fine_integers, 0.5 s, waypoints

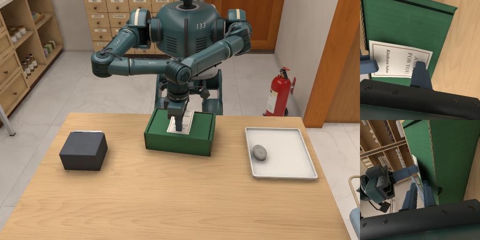R 491 10 99, 95 11 -29, -30 4 -95, 14. L 580 0 88, 1 0 -100, 99 -13 1, 0. Base. Camera 1361 76 742, -78 -7 -62, -8 100 -2
49093,994,9930,-14326,13696,-9299,1409,57965,42,8780,23579,20678,49,0,0,0,0

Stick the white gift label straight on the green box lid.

45164,507,11192,-14350,13704,-9298,1412,57969,46,8218,23614,20700,12,0,5,2,0
